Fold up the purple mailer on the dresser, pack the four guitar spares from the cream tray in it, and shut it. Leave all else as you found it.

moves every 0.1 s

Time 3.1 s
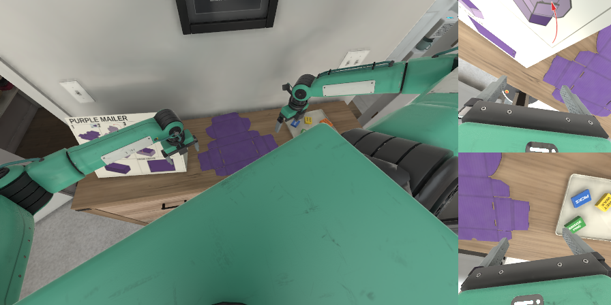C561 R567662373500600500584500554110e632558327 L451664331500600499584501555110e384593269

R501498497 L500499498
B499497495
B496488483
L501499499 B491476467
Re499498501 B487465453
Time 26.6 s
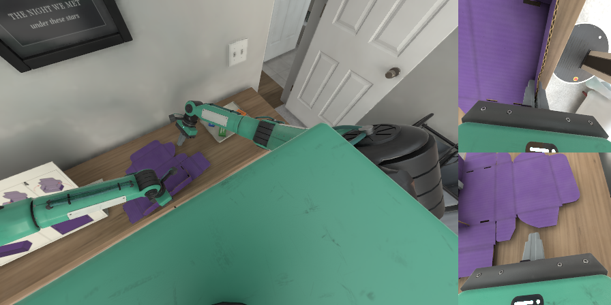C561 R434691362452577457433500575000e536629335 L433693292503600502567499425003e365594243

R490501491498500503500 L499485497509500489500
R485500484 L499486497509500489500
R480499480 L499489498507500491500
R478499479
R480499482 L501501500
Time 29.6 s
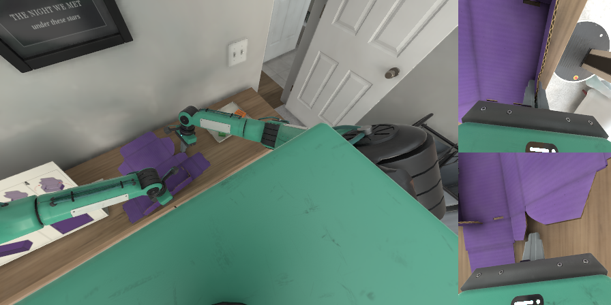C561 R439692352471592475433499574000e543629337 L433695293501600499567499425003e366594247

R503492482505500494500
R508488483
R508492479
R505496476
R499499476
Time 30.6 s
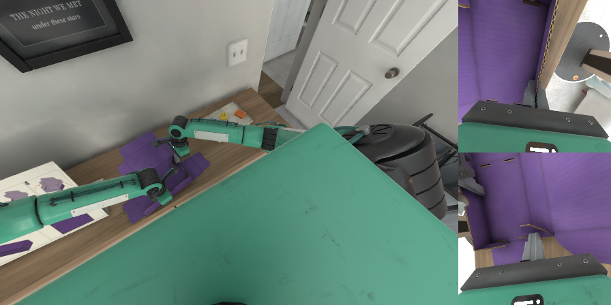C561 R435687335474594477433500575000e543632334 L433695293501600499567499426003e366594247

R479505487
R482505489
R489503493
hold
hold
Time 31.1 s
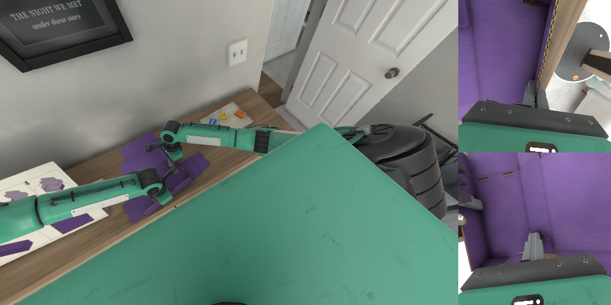C561 R429689331474594477433500575000e536633332 L433695293501600499567499426003e367594247

hold
hold
hold
R501500500
hold
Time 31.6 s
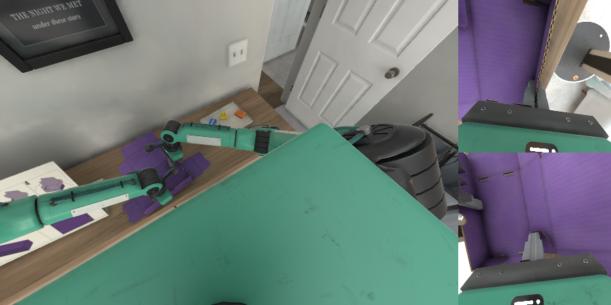C561 R429689332474594477433500575000e536633332 L433695293501600499567499426003e367594247

hold
hold
R513486491497500503500
R525473485493499508500
R535470495493495511500
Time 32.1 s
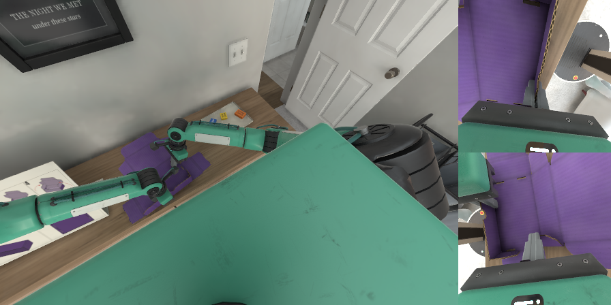C561 R436682328468590471432499574000e544634332 L433695293501600499567499426003e367594247

R537475510494491512521
R532488525494489511500
R524501535493488509539
R519510540492487506500
R517514541493487503531 L501506498
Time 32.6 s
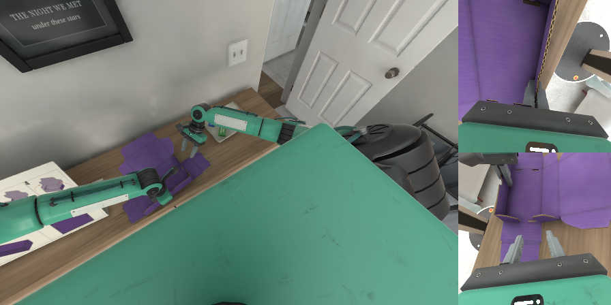C561 R450680345462580453419496558057e558630337 L432695293501600499567499426003e366594247

R516520541495486501500 L501505498
R515525539497486499531 L501502498500500499500
R511522529498489498500 L500497498502500496500
R505517516499492499514 L500492498505500493500
R494510498 L499489497507500492500
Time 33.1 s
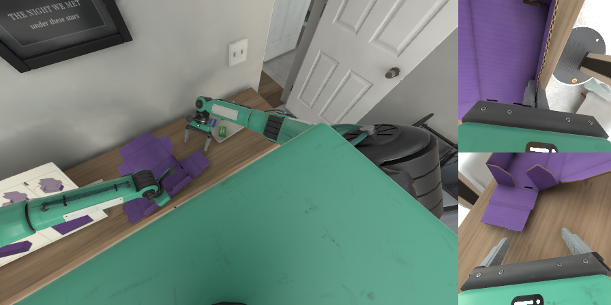C561 R456691359474577441409500541108e546625340 L433692292507600504567498426003e365593242

R483504484 L500489496507500493500
R478499478501500499500 L501495498503500496500
R476495478 L501501500499500500500
R482490484 L501507501496500503500
R486486486499500500500 L504509504496501505500
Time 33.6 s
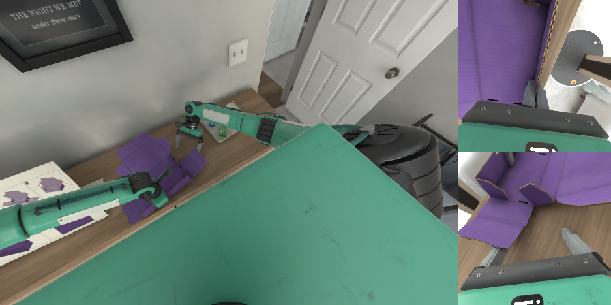C561 R445688351475577442408501540108e540626339 L432692292506600503567498426003e363593240

R487487486499501499500 L504511502496501505500
R485489485499501498500 L503511500496501504500
R484492482 L502508499
R486494480500500501500 L501508499
R496493478500499503500
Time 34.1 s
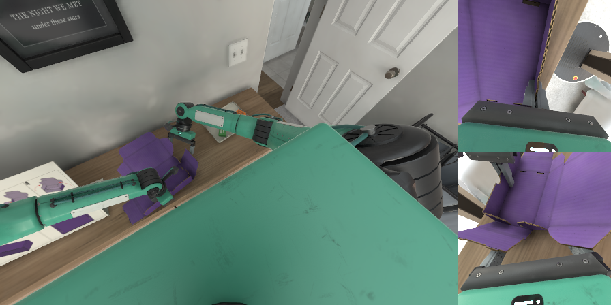C561 R438684343476577441408501540108e536627338 L433695293501600499568499426003e367595246

R506490477499498504472
R512489478497499504500
R512491480496501503500e520506497
R508496487
hold
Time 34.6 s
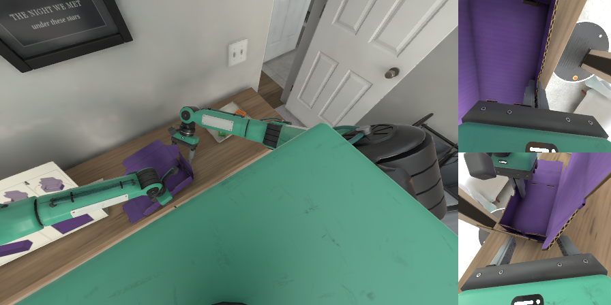C561 R443680334472574438408498540080e545630336 L433694293501600499567498426003e366595246

R500499498499500500500
hold
hold
hold
R500499496495505497497
R499497494490511495500
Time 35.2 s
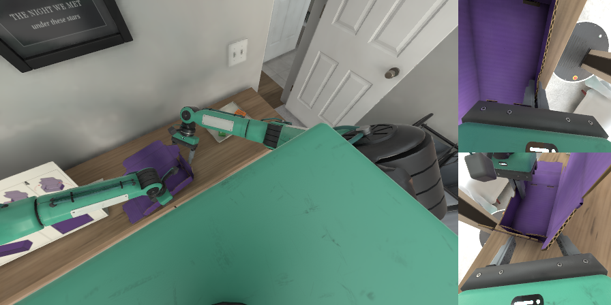C561 R443679333471572437410501543077e546631336 L433694293501600499567498426003e366595246

R500497493489514494500
R500498493489515495500
R500499493491517496500
R499501494493518497500
R499503494496518498500
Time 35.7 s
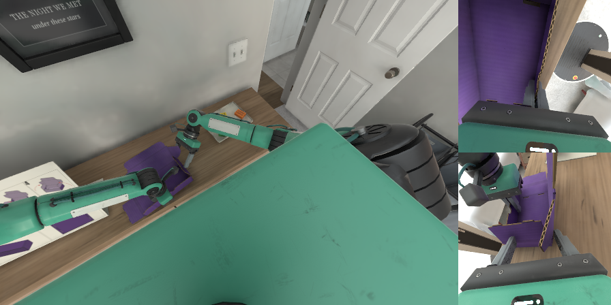C561 R442678330458564436426517565077e552635331 L433694293501600499567498426003e366595246

R499505493497519498500 L500508499500500500500
R499506492499519497500
R498506492500518497507
R497508490502515499500
R497511490504513500500
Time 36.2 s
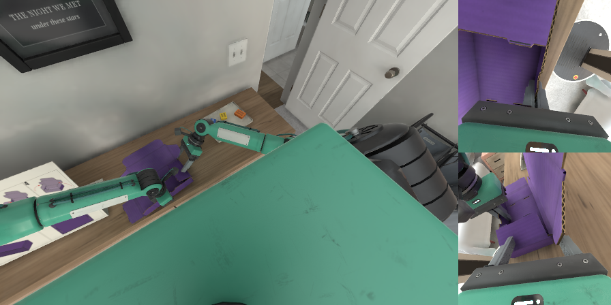C561 R442681329441565452451519585084e561639324 L433694293501600499566498425003e366595246

R500512495502513497500
R503512503498515493513
R507512505497515489500
R508508505498514488500
R508505499497513488500
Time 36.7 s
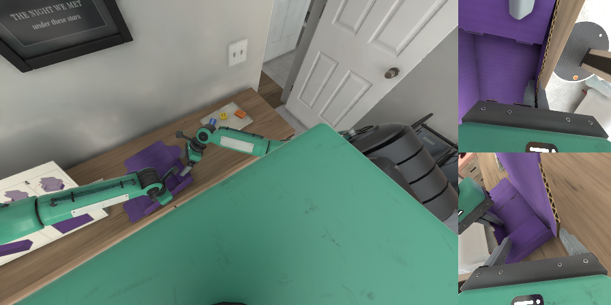C561 R443684329440572466477526594098e565641321 L433694294501600499566498425003e366595247

R507503493497511488482
R507502490497512489500
R506501492497514490472
R506502494496516490500
R505502495496516490489
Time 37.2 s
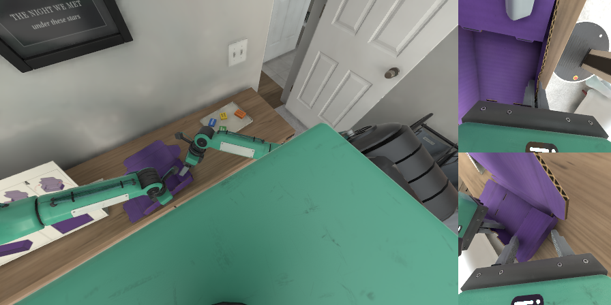C561 R446684325447580474507535593067e566643318 L433694294501600499567499425003e366595247

R504501494496517491500
R503501496496517491494
R502501497495517492500
R502501497496517492495
R502501497497518491500
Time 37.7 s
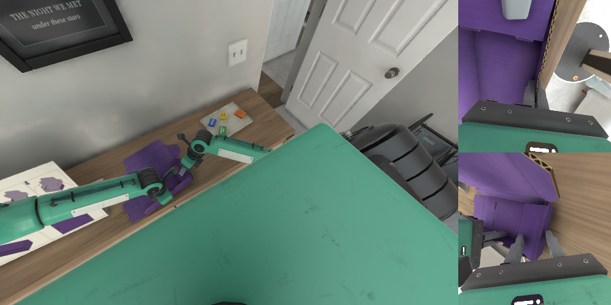C561 R448684323453586482540539583045e564646312 L433694294501600499567499426003e366595247

R502501498498517491494
R502501498499517491500
R502502499501516491500
R499504500507513491500
R496506503514508493500
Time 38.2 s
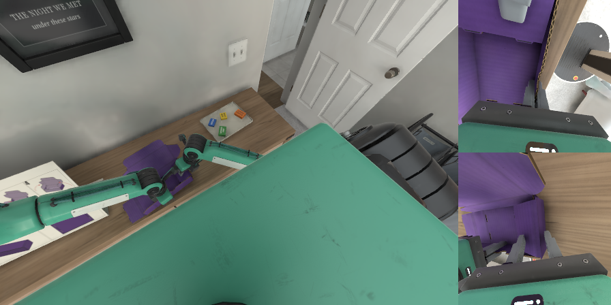C561 R448684322463593496567530568039e558649307 L433694294501600499567499426003e366595247

R494508507518505496500
R494510510519504500495
R493510512520504502500
R493509513520504504500
R492508515519503505500
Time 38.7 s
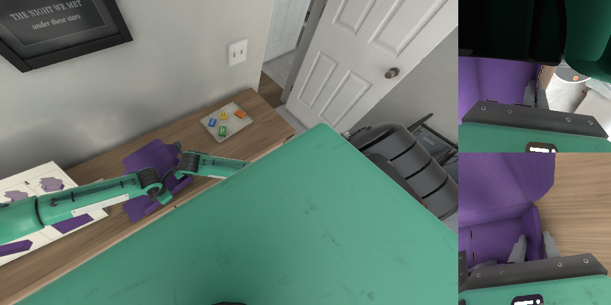C561 R445688326463588530573507568034e557650303 L433694294501600499567499426003e366595247

R492507516519503506494
R493507518519503506500e501501495
R496505518517502505500
R504498519512501505500 L498508495
R511492517508501504500 L497508493
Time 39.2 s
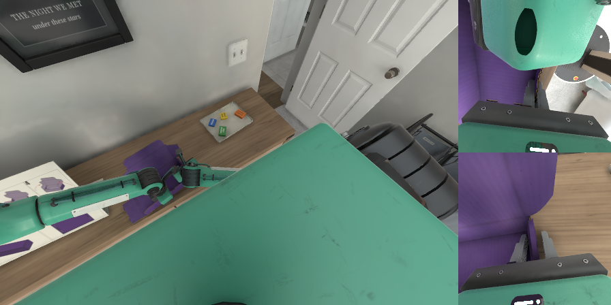C561 R442690334456572554575496566029e559651301 L433695294501600499567499426003e367595247

R511490514506501504500 L497508493
R508493511505501504500
R505502510505501502500
R504511509504501501500
R505516509
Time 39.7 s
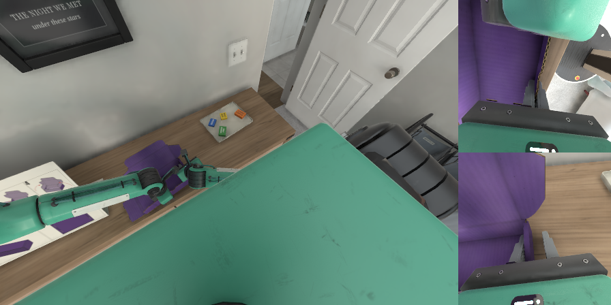C561 R444690335451565557574497567031e564651299 L433695294500600500566500425003e367595247

R505518508503502500500
R506518508
hold
hold
hold
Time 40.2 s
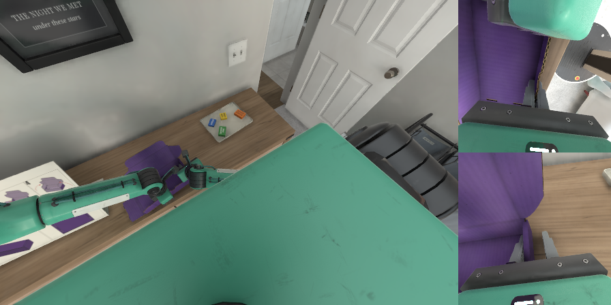C561 R443691336450565557575499567031e563651299 L432695295500600500566500425003e366595248

hold
hold
R499504502501501496500e494500503 L498508493
R494495496499501494500e487501504 L500508495
R496495493495500495500e490500504 L501503495499498499500
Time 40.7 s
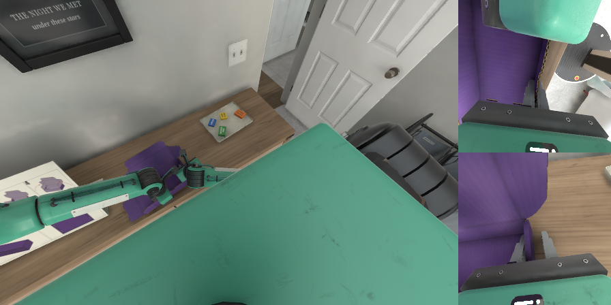C561 R442690335454569556575497566028e561651300 L432694294501600500566499425003e366595247

R504499490490499495500 L502498494500498500527
R510502489488499493500 L503496495501499501500
R511501488488499491500 L503494497
R510502489488500490500 L500492497501500499500
R509502490488500489500 L495491495503500496500
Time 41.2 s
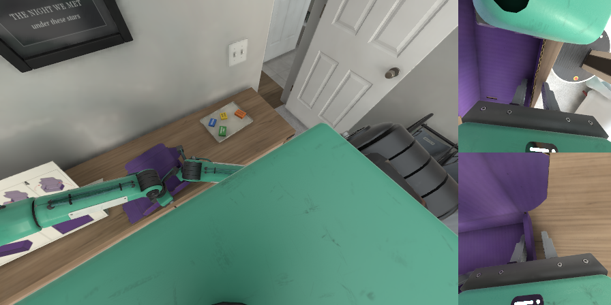C561 R447691329464585539574500567028e559650302 L433692292501600501567500426030e365594245

R508502490487500489500 L481492485506500492500e477487465
R508502489487500488492 L469493475509499489500e469484443
R508501489487500488500 L467496471511499488500e471485433
R506501489488500489480 L472499473511498487500
R503502493492500493500 L479500479510495487500
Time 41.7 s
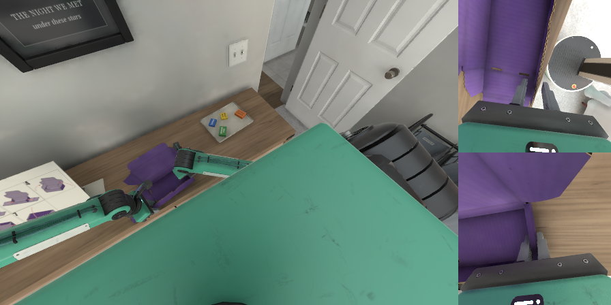C561 R451692324484597518574500567009e552650305 L420690281519597517569499427030e354587217

R503504499 L484500486508493487500
R512504506499503499500 L497500500505496490500
R524502513499505499500 L510500516503500494500
R537501522499508499500 L522499532502503495500
R542501526499509499500e532496507 L527499538502504494500
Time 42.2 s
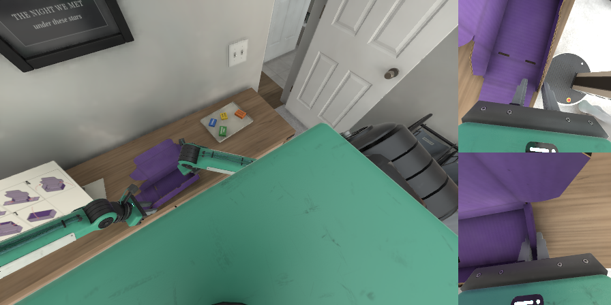C561 R459692329487598517578500562009e558649306 L420690285534590527571495430030e353587212

R535505520500508500500 L523499530501504495500
R522508512500505499500 L514499516501503496500e505500523
R511508503499503498500 L505499506
R505507500
L500500500
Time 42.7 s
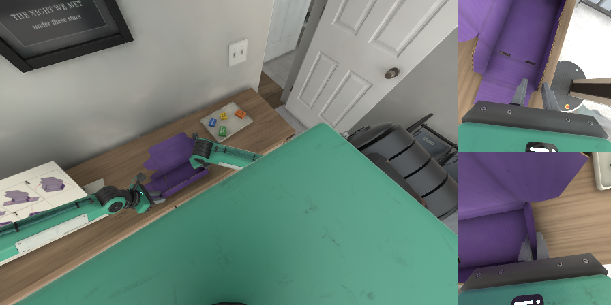C561 R468692336487597520583500556009e566648307 L426690294540587528568492427030e354588222

hold
hold
R504507500497500498500
L499500502499496498500
L495500507498490495500
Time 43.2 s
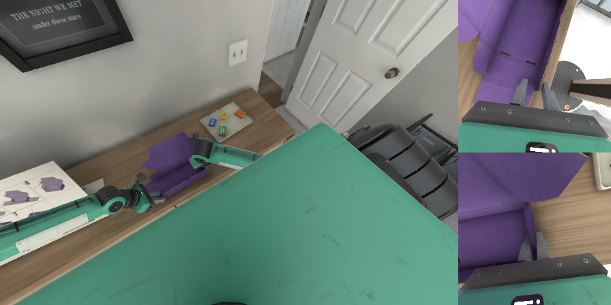C561 R468692336486597520583500556009e566648307 L426690294541587528569491428030e354588221

R503507499 L491500512497487493528
L489499515498488493500
L487499518500492495540
L484500520502496497526
L486499521502498499530
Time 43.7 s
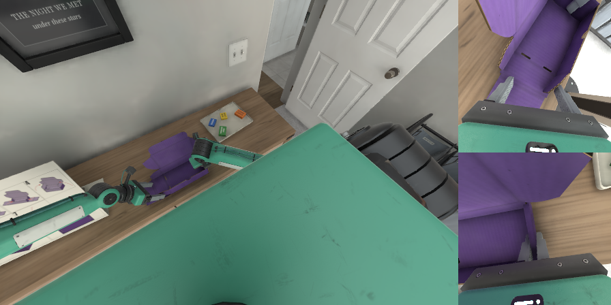C561 R468692336487597520583500555009e566648307 L419690302545583534579482441084e354589221

L488500518
L496499513503504502500e502500509
L503498507506510503500e502500508
L508498503507513504500
L509499502507514504500
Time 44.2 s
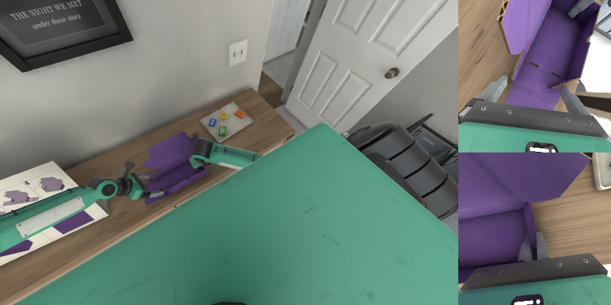C561 R468692336487597520583500556009e566648306 L417690308546582534572489431108e355589224

L510499499506512505500
L510498495504508505500
L510498493502505505478
L510499494501504506500
L509499498501504508460e502495513
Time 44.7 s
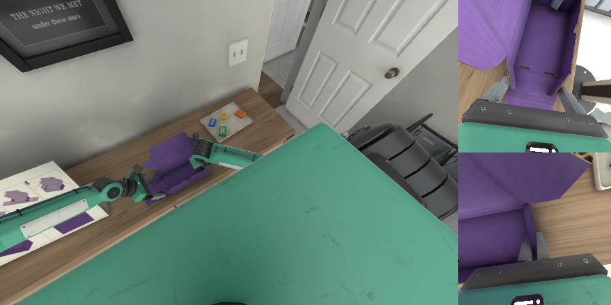C561 R468692336487597520583500556009e566648307 L421689306543584533561500421088e355588226

L508499502500503509490
L510499506499502510472
L517499510497501512500
L521499513496499513500
L520499513495499513500
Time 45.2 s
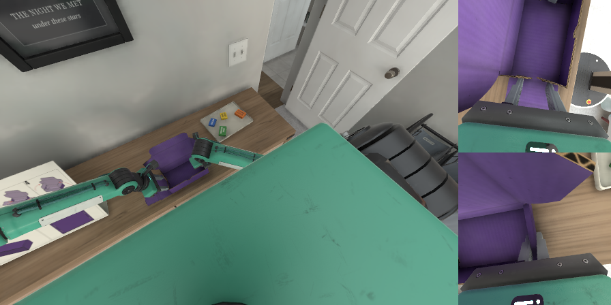C561 R468692336487597520583500556009e566648307 L428689309526592528557509418040e360589237

L517499510494499512508
L512499507494499510500
L507500504494499509535
L504500503495499508500
L502502501496499506500
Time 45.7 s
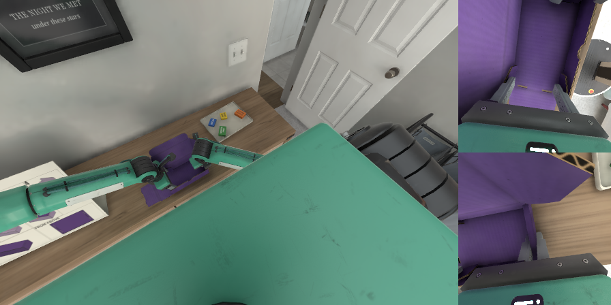C561 R468692336487597520583500557009e566648307 L432688313508598518556510418080e366589251

hold
hold
L501501499
hold
L502491498502497497500
L503475497504492492500
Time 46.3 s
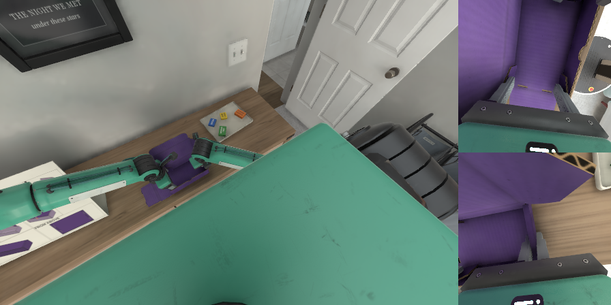C561 R468692335487597519583500556009e566648306 L433687313507598517558510419080e367589251

L494468489506489488481e476489465
L476475477507488487500e469489445
L464488468507488487463e469492432
L460501465505489487500e476494433
L462509466504490487471e483494438
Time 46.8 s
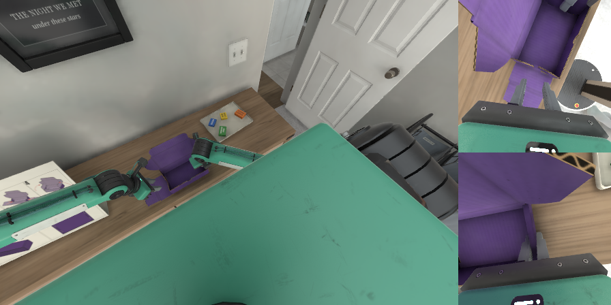C561 R468692336487597519583500556009e566648307 L421678301523592531575504434033e353584223

R502504499 L464513469503490487500
R502502499 L466516471502489486488
R502500499497500500500 L469517474501489485500
R503499500496500503500 L476519480500490485500
R503499500495500507500 L487519490500490486500
